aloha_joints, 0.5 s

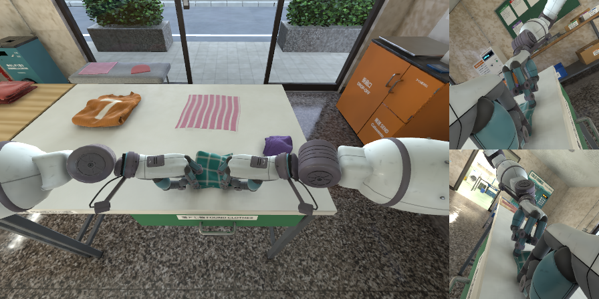R joints 104 62 -93 134 70 -18 -3, 513 -6 816, 12 43 -90, 22 87 44, 0, tips 30 55 100, 26 61 154, 8 55 93. L joints 106 73 -95 133 108 -19 -42, 514 92 816, 11 -43 -90, -23 87 -45, 0, tips 30 -55 100, 26 -61 154, 9 -54 93. Torso joints 323. Base. Head 0 48. Camera 245 0 1271, 67 0 -74, 0 -100 0
[1.843, 1.271, -1.653, 2.323, 1.891, -0.324, -0.736, 0.00, 0.030, -0.055, 0.100, 0.026, -0.061, 0.154, 0.009, -0.054, 0.093, 1.819, 1.082, -1.631, 2.347, 1.227, -0.322, -0.045, 0.00, 0.030, 0.055, 0.100, 0.026, 0.061, 0.154, 0.008, 0.055, 0.093, 0.323, 0.000, 0.000, 0.000, 0.003, 0.838]

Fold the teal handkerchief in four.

[1.842, 1.269, -1.655, 2.319, 1.888, -0.324, -0.736, 0.00, 0.030, -0.054, 0.100, 0.026, -0.057, 0.153, 0.008, -0.055, 0.093, 1.826, 1.088, -1.640, 2.344, 1.250, -0.320, -0.067, 0.00, 0.030, 0.055, 0.100, 0.027, 0.055, 0.152, 0.008, 0.055, 0.093, 0.323, 0.000, 0.000, 0.000, 0.003, 0.838]
